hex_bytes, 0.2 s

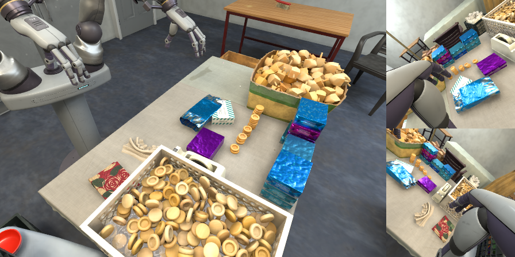R -355 325 553, 0 100 0, 91 0 -41, 106, tips 16 -12 136, 28 115 137, 5 116 138, -18 116 134. L -24 373 818, 2 100 -1, -89 3 46, 106, tips 17 24 129, 29 -120 134, 5 -123 133, -19 -124 129. Camera 657, 3 70 71, 100 -4 0

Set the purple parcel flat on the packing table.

80080080080080080000080080080080080080080080080080080080096967D94081681183300080277D83D7FC83B80980080F803800800800
